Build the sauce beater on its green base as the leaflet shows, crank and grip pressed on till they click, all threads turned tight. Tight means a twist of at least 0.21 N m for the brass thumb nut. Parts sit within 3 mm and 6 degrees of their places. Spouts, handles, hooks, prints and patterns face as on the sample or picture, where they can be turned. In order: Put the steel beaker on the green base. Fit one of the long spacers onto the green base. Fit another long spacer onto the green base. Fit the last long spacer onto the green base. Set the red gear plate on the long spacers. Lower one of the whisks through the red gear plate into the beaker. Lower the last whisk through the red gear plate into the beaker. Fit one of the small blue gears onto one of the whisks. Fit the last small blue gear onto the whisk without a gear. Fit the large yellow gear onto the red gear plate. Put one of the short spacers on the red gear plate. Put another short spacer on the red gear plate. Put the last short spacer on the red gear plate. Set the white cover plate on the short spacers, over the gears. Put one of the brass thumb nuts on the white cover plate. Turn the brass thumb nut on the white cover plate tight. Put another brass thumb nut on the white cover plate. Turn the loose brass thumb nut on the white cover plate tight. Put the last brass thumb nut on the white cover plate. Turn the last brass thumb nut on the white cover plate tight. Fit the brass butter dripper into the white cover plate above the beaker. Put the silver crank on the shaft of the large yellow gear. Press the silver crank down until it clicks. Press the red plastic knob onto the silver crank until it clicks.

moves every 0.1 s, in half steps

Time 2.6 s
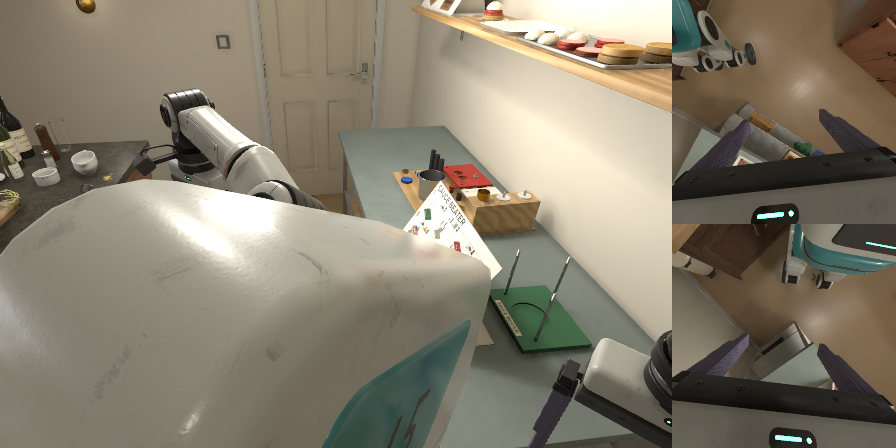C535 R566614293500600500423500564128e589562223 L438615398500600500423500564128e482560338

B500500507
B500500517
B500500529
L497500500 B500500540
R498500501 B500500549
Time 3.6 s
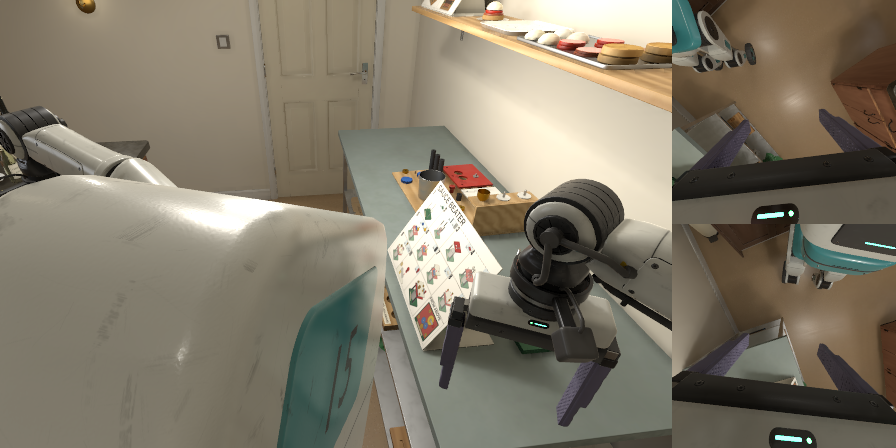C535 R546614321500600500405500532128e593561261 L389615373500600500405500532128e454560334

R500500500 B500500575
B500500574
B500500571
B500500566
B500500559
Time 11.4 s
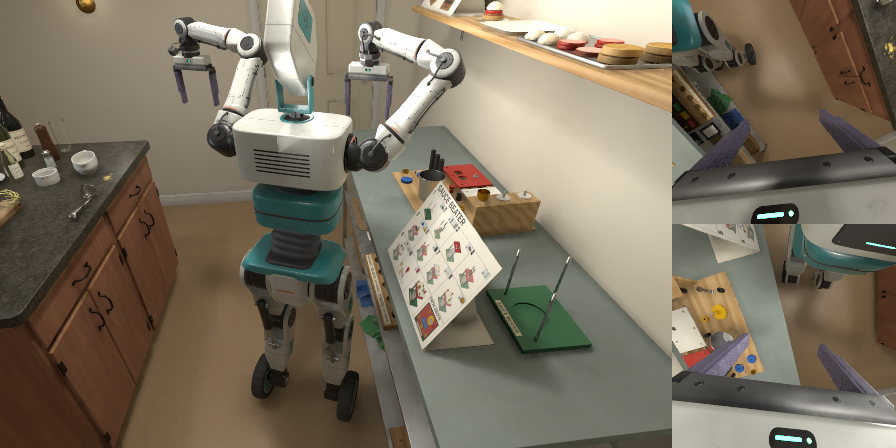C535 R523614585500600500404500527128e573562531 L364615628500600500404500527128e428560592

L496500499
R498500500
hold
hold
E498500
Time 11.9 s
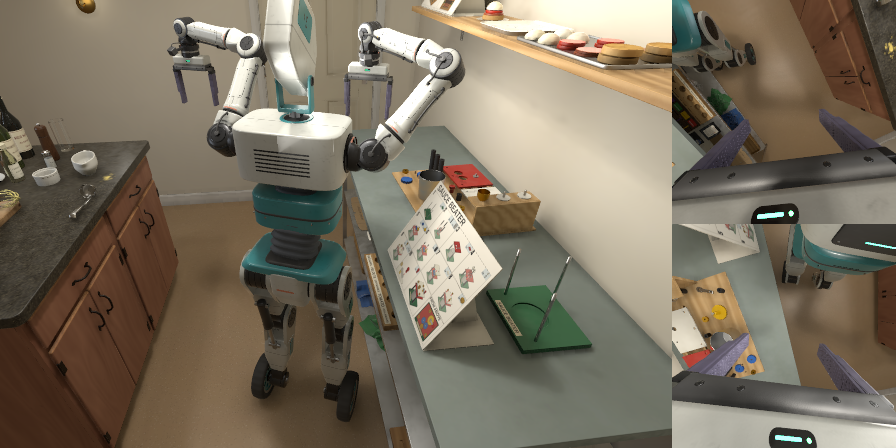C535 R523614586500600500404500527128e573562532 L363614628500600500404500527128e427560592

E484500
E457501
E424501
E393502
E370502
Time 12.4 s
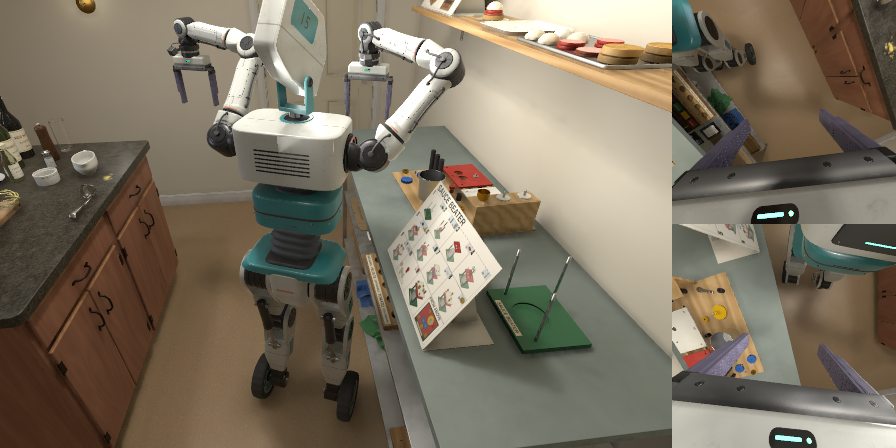C535 R523614586500600500404500527128e573562532 L363615628500600500404500527128e427560592

E359502
E360502
E374502
E400502
E434501
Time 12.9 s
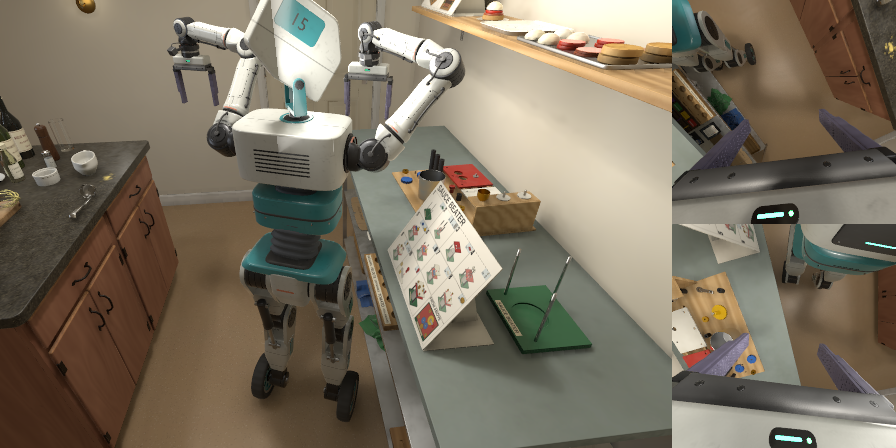C535 R523614586500600500404500527128e573562532 L363615628500600500404500527128e427560592

hold
hold
hold
hold
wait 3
R500500502
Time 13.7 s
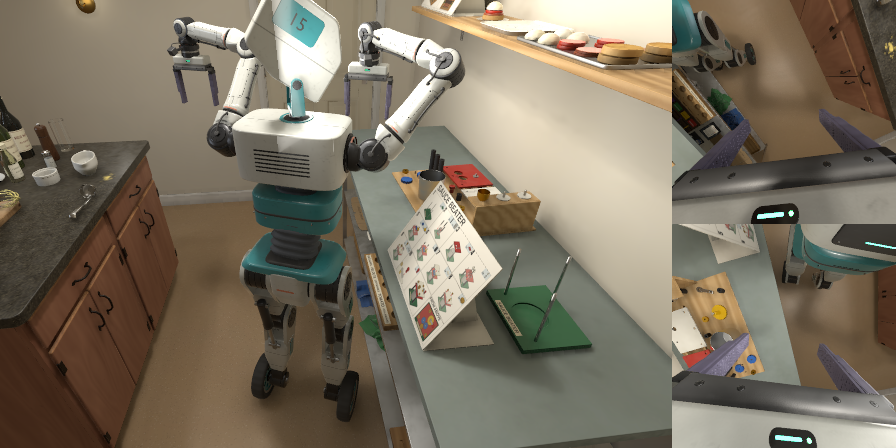C535 R523614586500600500404500527128e573562532 L363615628500600500404500527128e427560592

R498500508502502500500
R496502516505506503500
R493502527509508504500
R490500539513512507500
R487498550516516508500
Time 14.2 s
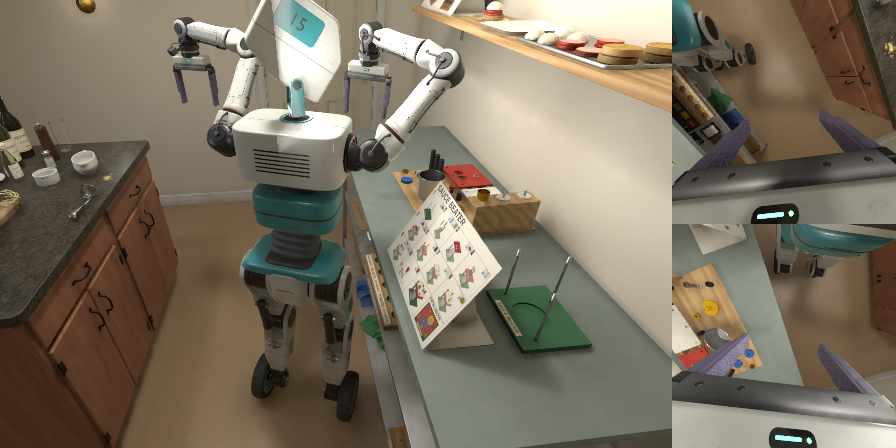C535 R521614593496600508406493534128e573562533 L363615628500600500404500527128e427560592

R487498561520518511500
R484496570523520514500
R483490582527522515500
R483484591531524518500
R481478598531526522500
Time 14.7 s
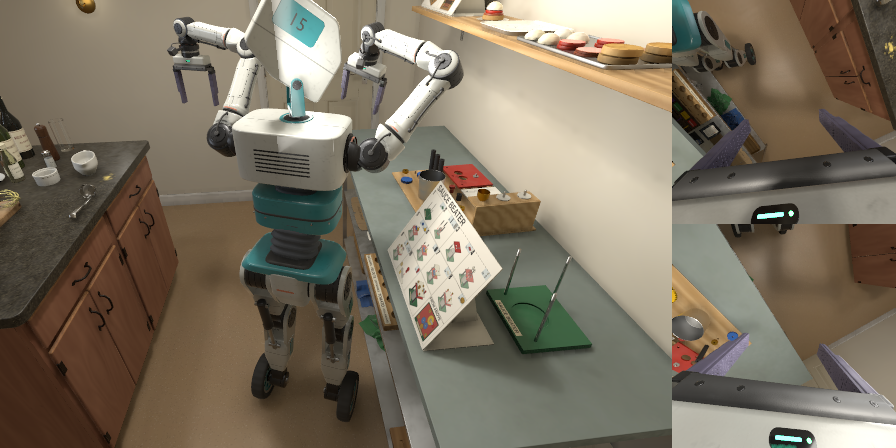C535 R516611615486593534418470549128e573563536 L363615628500600500404500527128e427560592

R484470603533528525500
R485462610536528528500
R486452612539526533500
R486440612541524535500
R489430609542522537500
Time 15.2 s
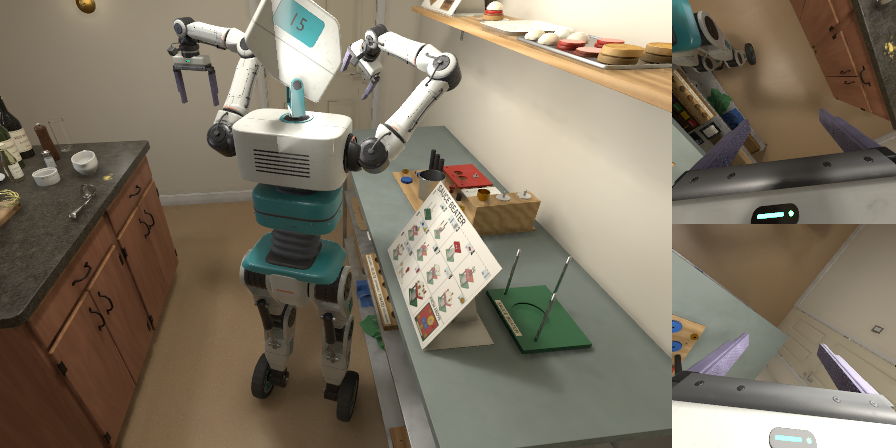C535 R512598645474569567445432549128e573566540 L363614628500600500404500527128e427560592

R488422604543518542500
R488414596543514544500
R489408584542510546500
R486402571542504546500
R484400556542498546500
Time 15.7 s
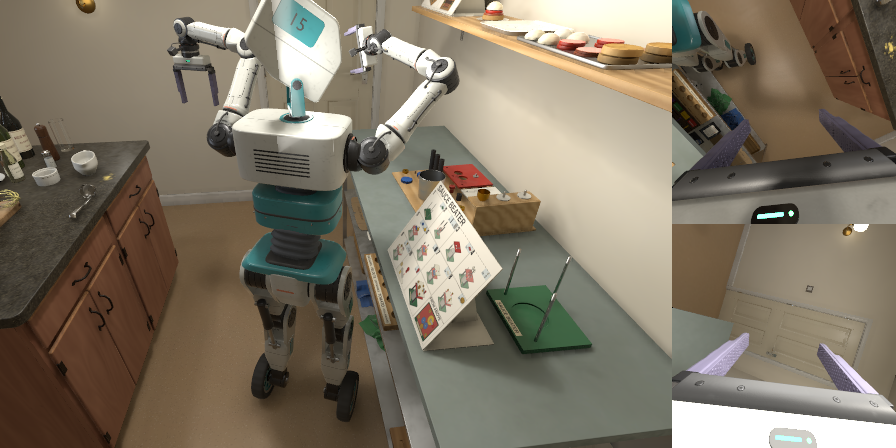C535 R509574669461524589485403520128e574570545 L363614628500600500404500527128e427560592

R482402539540490547500
R480406522536482546500
R478414505532476545500e505524520
R476422488528470544500e501518519
R473436475522462543500e499518518
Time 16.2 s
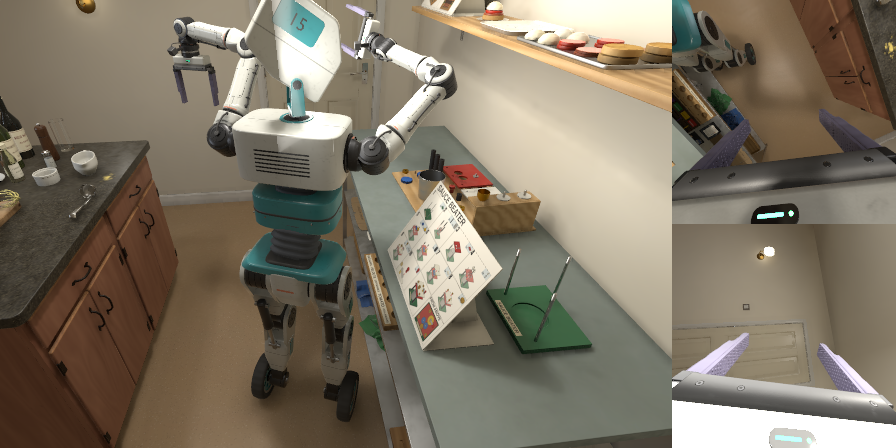C535 R502550671442477579528404493128e575575551 L363614628500600500404500527128e427560592

R471452462512454540500e499520520
R472472454501448537500e499520520
R476488449492444533500e499518518
R478502449485446527500e498516518
R480514449479446519500e496514516
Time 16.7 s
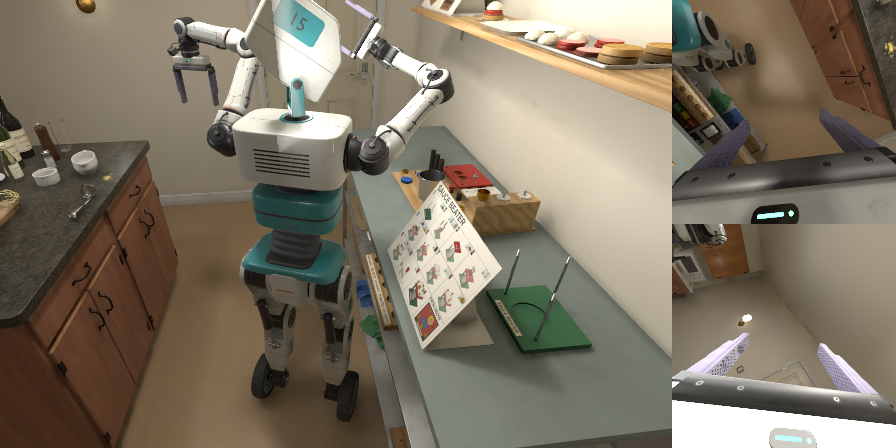C535 R495546658421459547554418519128e575580556 L363615628500600500404500527128e427560592

R482522450474448514500e494512515
R485530453468450511500e494510515
R489534454466452506500e495508513
R491538454465454501500e495508513
R494544457464456497500e495512513
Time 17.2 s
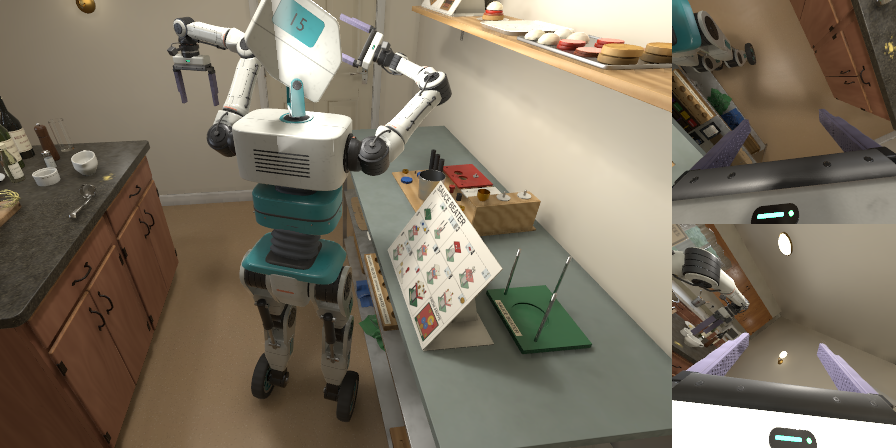C535 R492555645408465519539435566128e573583559 L363614628500600500404500527128e427560592

R498546460463458493500e495512513
R500546461461462490500e495508511
R502546461462466488500e496506507
R503544464464468489500e496508507
R506542467464472487500e496506509
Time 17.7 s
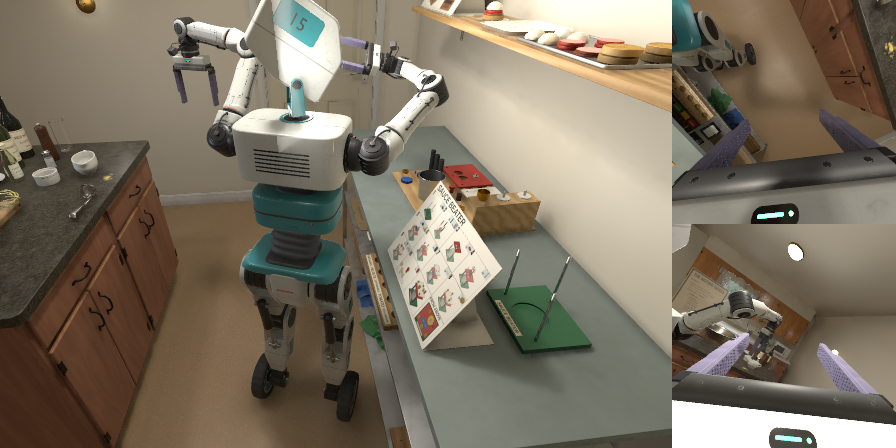C535 R493568634403477497506463593128e572585562 L363614628500600500404500527128e427560592

R508542469467476485500e499506506
R507538471469478486500e498508508
R508534475472480487500e496506507
R508530477476484488500e496504507
R509526482478486488500e497504505
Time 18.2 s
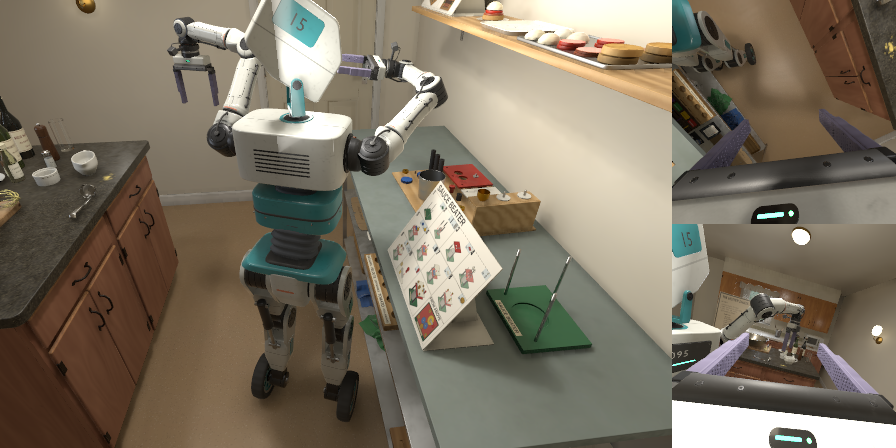C535 R495578627402487484485490598128e572587563 L363615628500600500404500527128e427560592

R508520485482488489500e497504505
R505516487486492490500
R504512491491494494500
R503508495495496497500
hold
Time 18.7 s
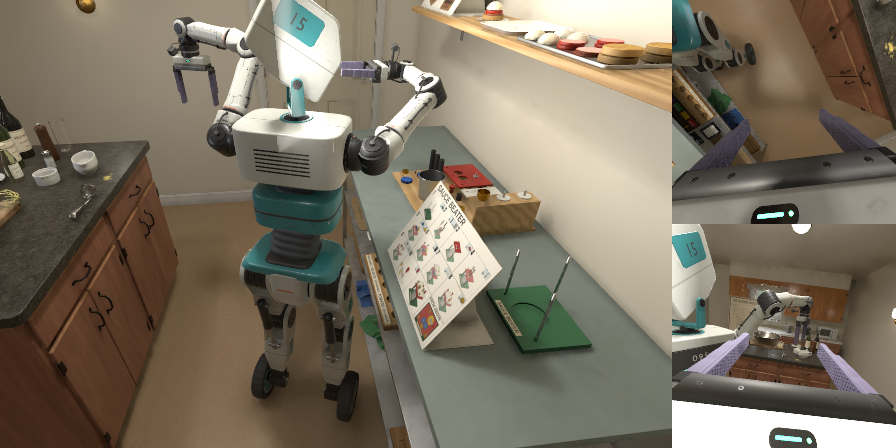C535 R496581624403491479479501598128e571587564 L363615628500600500404500527128e427560592

hold
R500502502
R489510518500508502500
R478522538497516503500
R467536558496524507500
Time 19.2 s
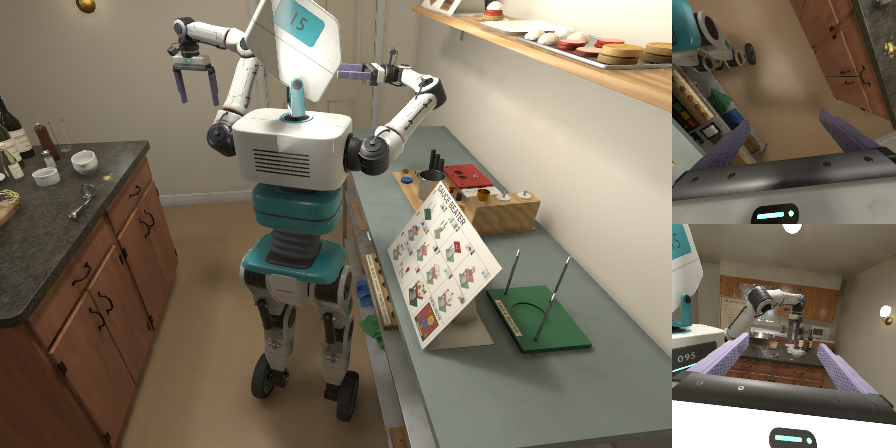C535 R493585630401489487487502599128e571588565 L363614628500600500404500527128e427560592

R460548575496530509500
R463552581496534509500
R469550583496534507500
R475550582496534507500
R481550582496534509500
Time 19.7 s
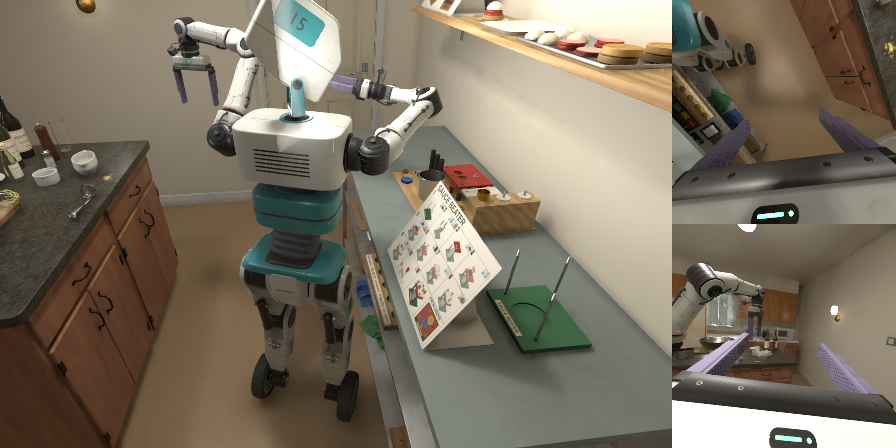C535 R484599652403481518517506598128e571597569 L363614628500600500404500527128e427560592

R491548582496536509500
R498546582496536509500
R505542578496534509500
R513540578496534509500
R522538576494534509500
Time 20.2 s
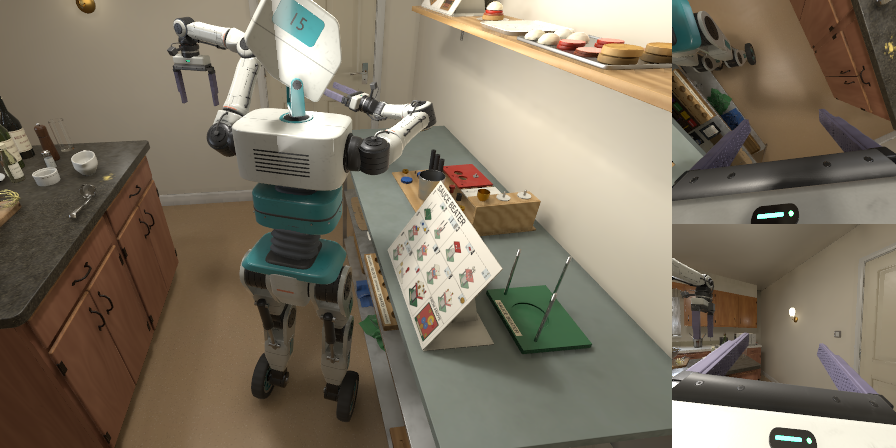C535 R485611675416475549547513587128e569609573 L363615628500600500404500527128e427560592

R531536572493534511500
R540530570493534511500
R547528568493532513500
R554524563493532513500
R563524559491532512500
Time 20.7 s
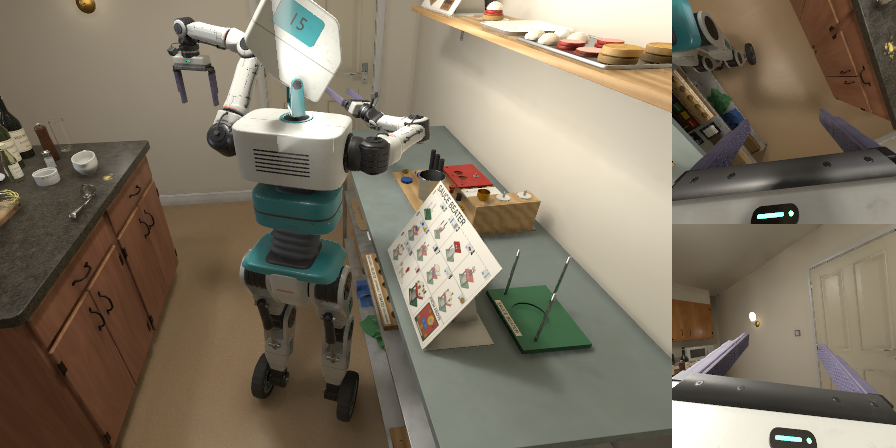C535 R498619693439471573569525568128e566622575 L363615628500600500404500527128e427560592

R572518557490532514500
R577516555490530514500
R582514550488530514500
R589512547488530515500
R594512542489530518500
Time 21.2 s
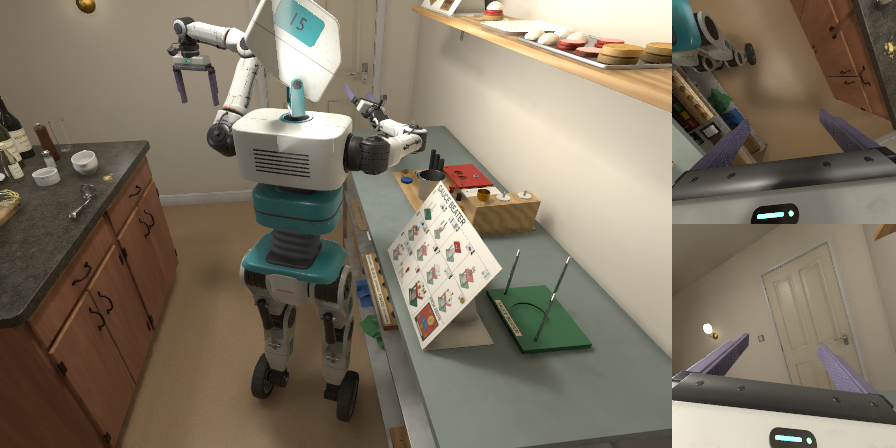C535 R521623708466473590580542542128e565631575 L363614628500600500404500527128e427560592

R597510539489530518500
R602510536488530515500
R604508530488528515500
R605510527487528517500
R608510523489530518500e492490508
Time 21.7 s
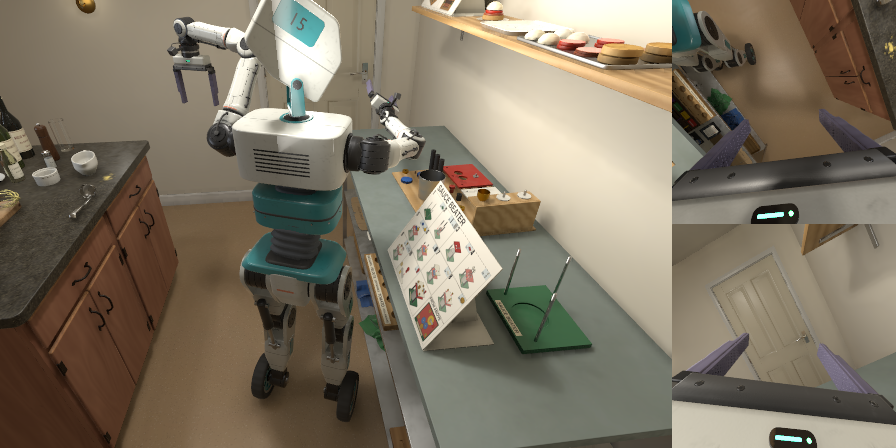C535 R546625716493480598580557517128e562636575 L363614628500600500404500527128e427560592

R609512519490530516500
R612508516488530515500
R611510510487528517500
R606512506488528515500
R588512504491524512500
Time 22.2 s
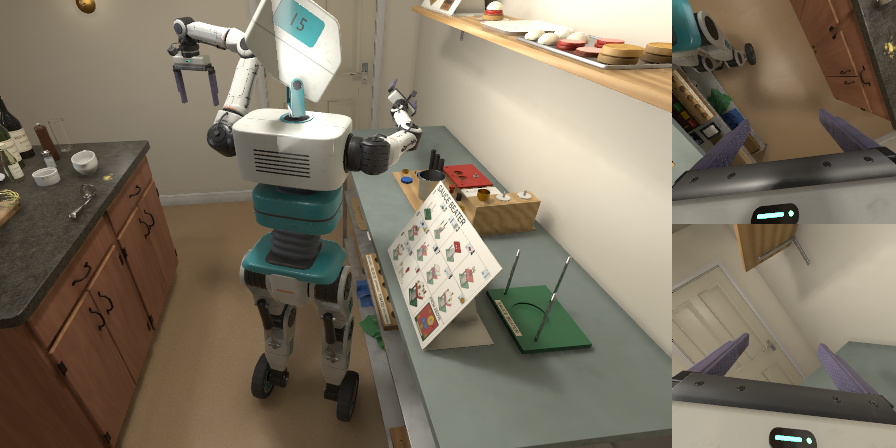C535 R579629719525493597571570487128e560630578 L363614628500600500404500527128e427560592

R562506501494516509500
R531504500497508505500
hold
R500502500
R500500500
hold
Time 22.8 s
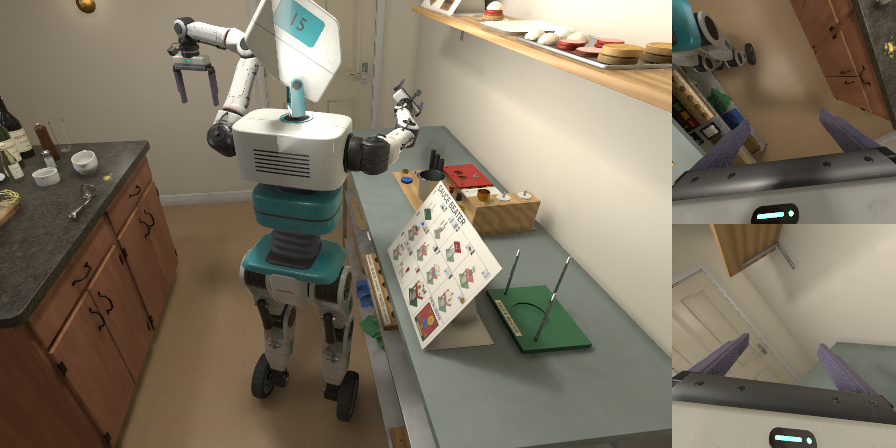C535 R585630719530496595567572482128e557628580 L363615628500600500404500527128e427560592

R500500500502500507500
R500500500512500542500
R500502500523498580500
R498500500530496594500
R500500500533496597500
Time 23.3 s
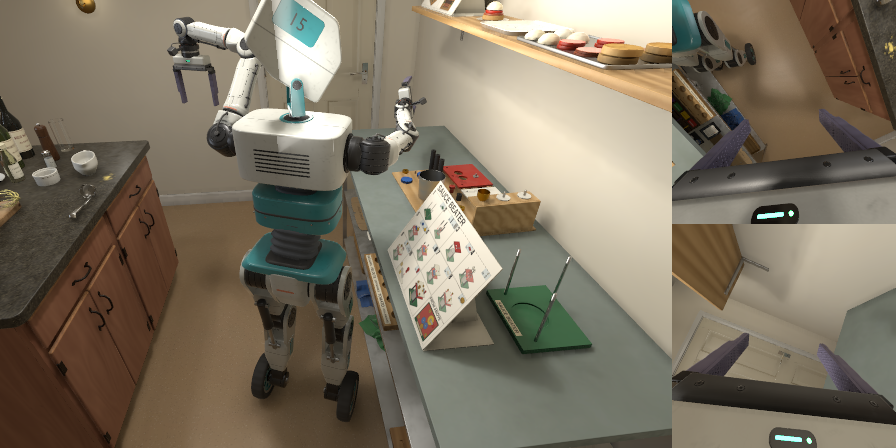C535 R585630719530497595515599499128e556631580 L363615628500600500404500527128e427560592

R500500500533496597500
R500502500531496599500
R500498500531496599500
R500498500529498596500
R500500500529498596500
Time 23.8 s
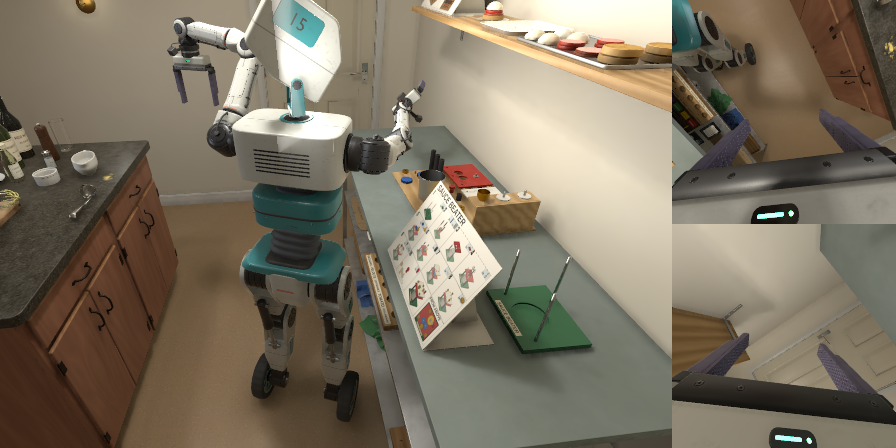C535 R585630719530497595435573523128e552636581 L363615628500600500404500527128e427560592

R500500500531496597500e487510503
R502500499531496597500
R500500498531496597500
R498500500531498597500
R500500500531498597500
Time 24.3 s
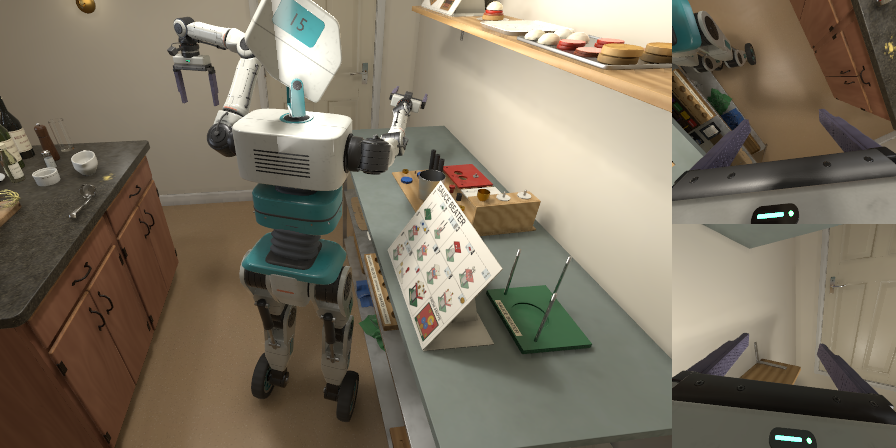C535 R585630719530497595408472528128e547638582 L363614628500600500404500527128e427560592

R500500500530496594500
R502500500530496594500
R500500500531496597500
R500500500531496597500
R500500500529498596500
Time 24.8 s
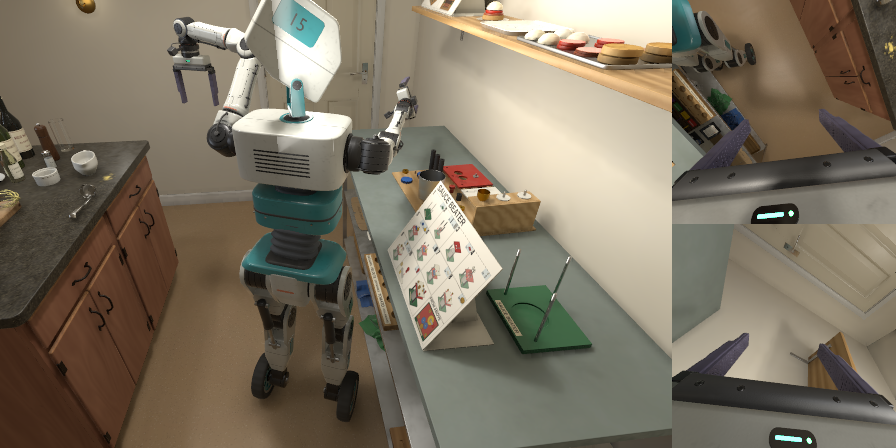C535 R585630719530496595471404506128e542638583 L363615628500600500404500527128e427560592

R500498500529498596500
R498500500532496595500
R502500499532496595500
R502500500529496596500
R500498500529496596500
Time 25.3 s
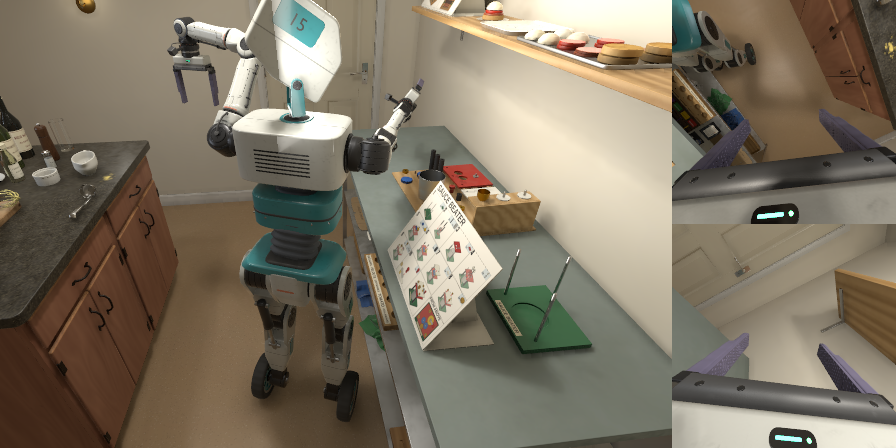C535 R585630719530497595560423478128e538637585 L363614628500600500404500527128e427560592

R498500500531498597500
R500502500531498597500e489492503
R500500502530496594500
R502498500530496594500
R500500500531496597500
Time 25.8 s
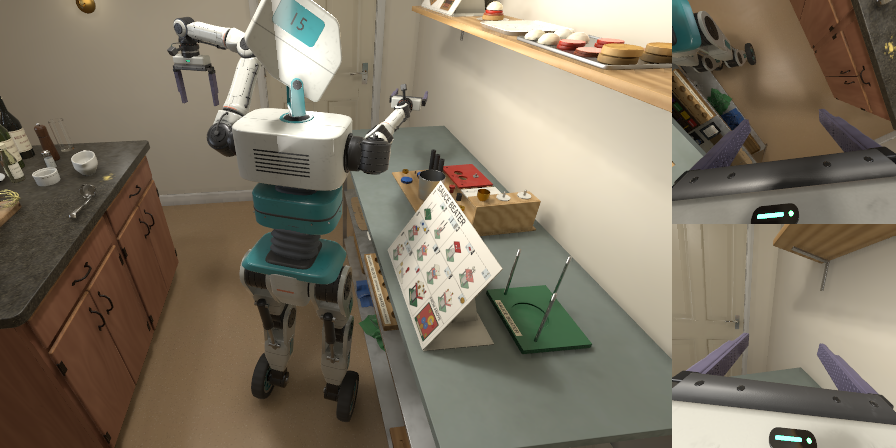C535 R585630719530496595595511471128e535634586 L363614628500600500404500527128e427560592

R498502500529498590500
R500500500517498554500
R500500500504500517500
hold
hold
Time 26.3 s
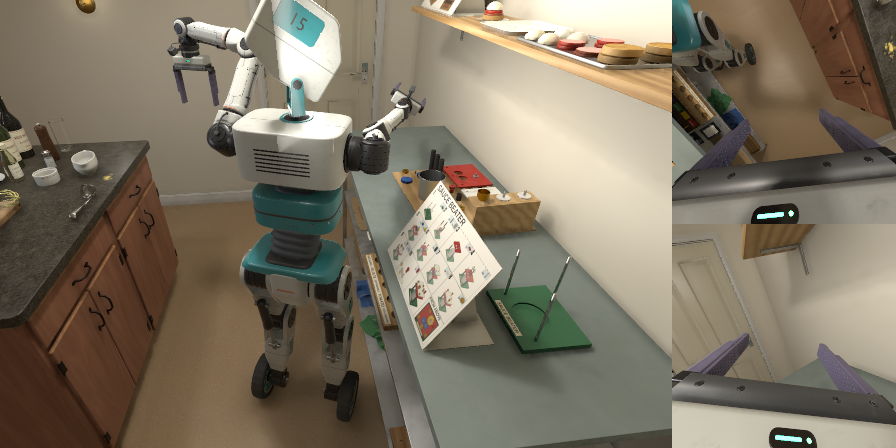C535 R585630719530497595585546474128e532632587 L363615628500600500404500527128e427560592

R514512495500506502500
R529524491498514508500
R544538482499520512500
R554544474498526516500
R559550470498530518500
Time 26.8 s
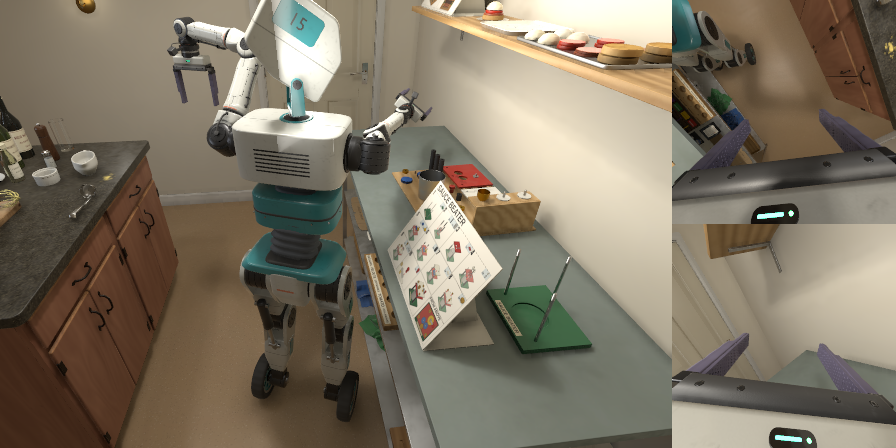C535 R594637715544501590576553462128e533633587 L363615628500600500404500527128e427560592

R558546465498530518500
R562546460495530519500
R560540458495528521500
R557536453491528520500
R557534446487526519500
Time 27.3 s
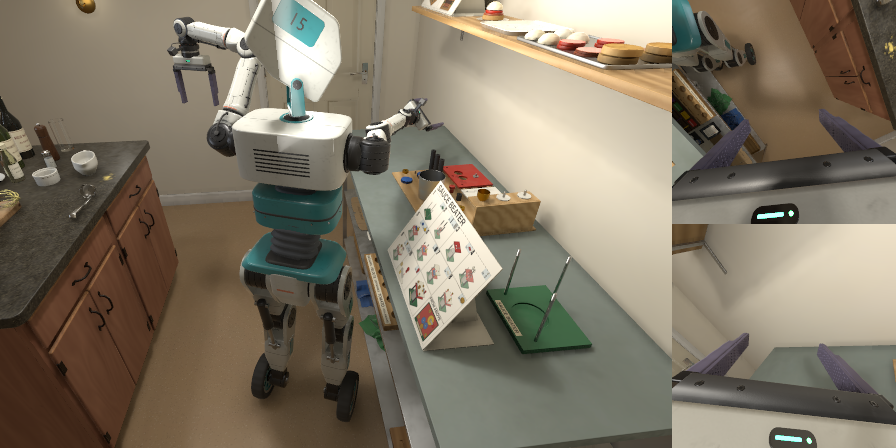C535 R612650702567518572549562439128e534631587 L363614628500600500404500527128e427560592

R555530444485524519500
R553526439484524521500
R549520436482522522500
R543518435480520522500
R540514430478518521500e508446502
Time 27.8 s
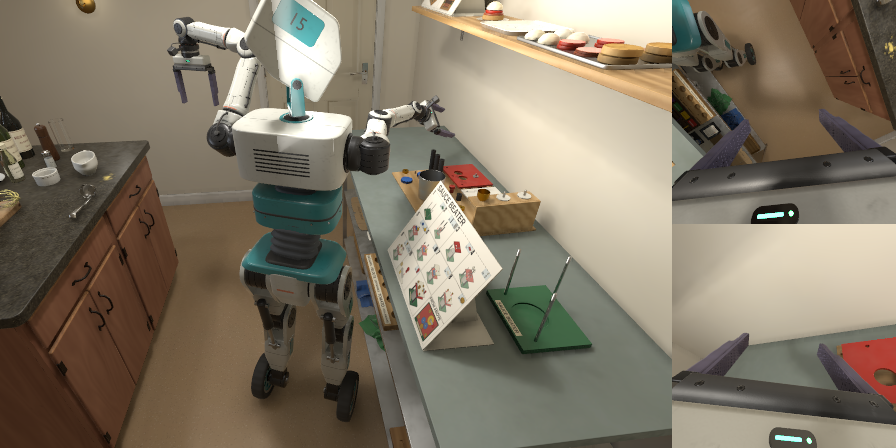C535 R626657685574542552522558421128e534621588 L363615628500600500404500527128e427560592

R535512426478516523500e511444497
R525508424480516524500e509446496
R520508421480516524500
R514504419479516526500
R507506415481514528500
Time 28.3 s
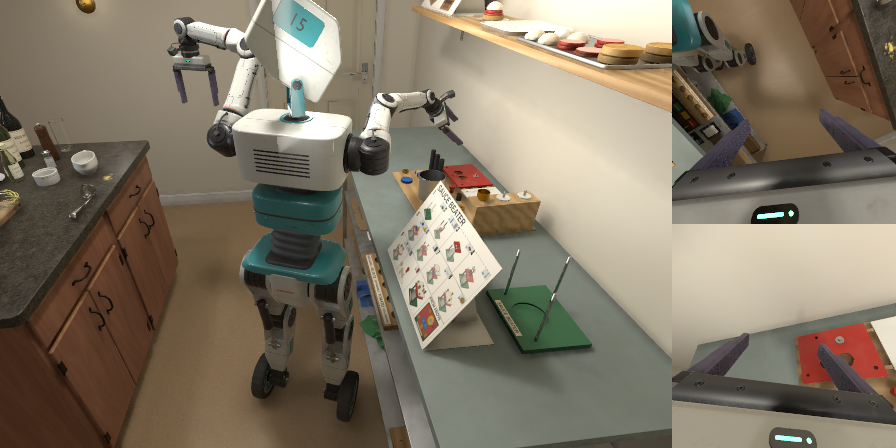C535 R632659663567567531498543410128e536607587 L363614628500600500404500527128e427560592

R497506415483514527500
R489508415483514527500
R478510414484514529500
R473514413488514530500
R462520414490514531500
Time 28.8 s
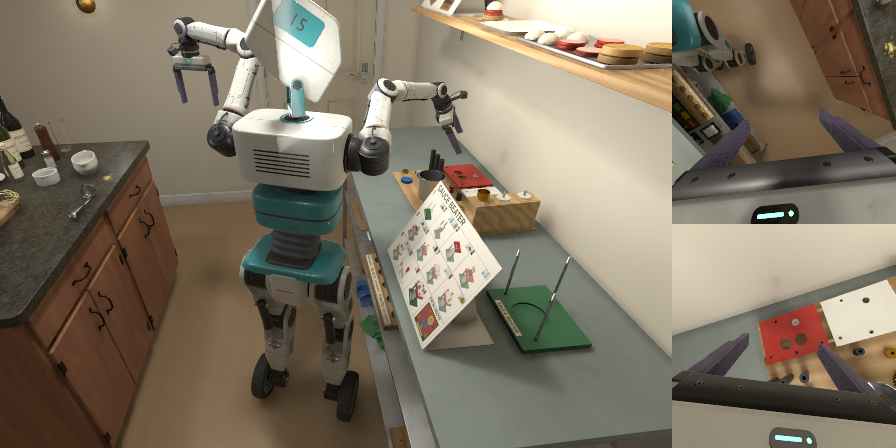C535 R627662639549586513477528407128e536594584 L363615628500600500404500527128e427560592

R451524415490514531500e493458488
R442528419492516531500e491458485
R438530420494516532500
R433532423496516532500
R428532426498516532500
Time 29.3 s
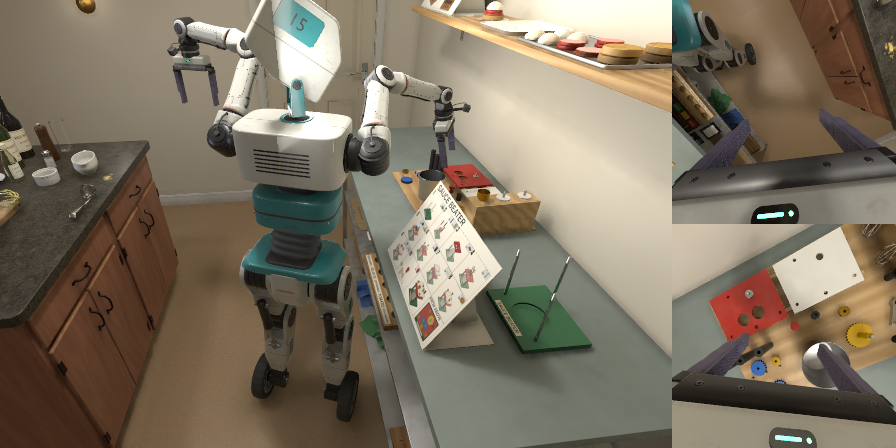C535 R609670617522597504457513411128e532583580 L363615628500600500404500527128e427560592

R426530427496516532500
R426528432497516530500
R438522445496512524500
R455516460498508518500
R478508480
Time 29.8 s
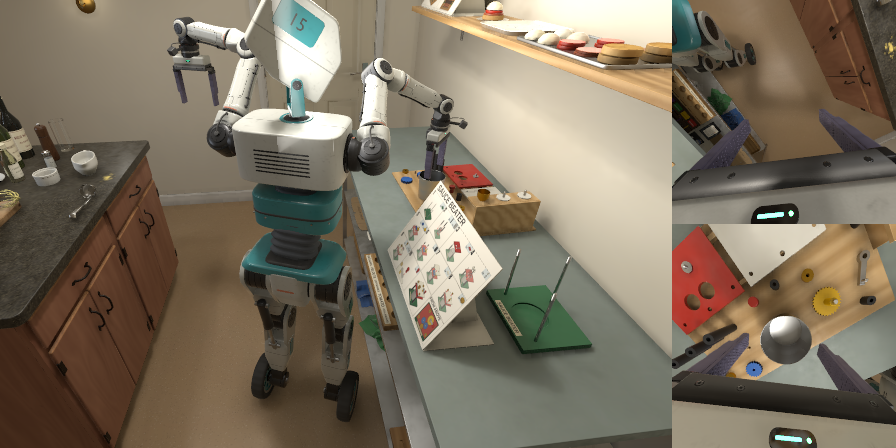C535 R593676602501600501446501416128e529576577 L363615628500600500404500527128e427560592

hold
R500500500
hold
R500502500
R502512500e508502500
R502524500e512506503
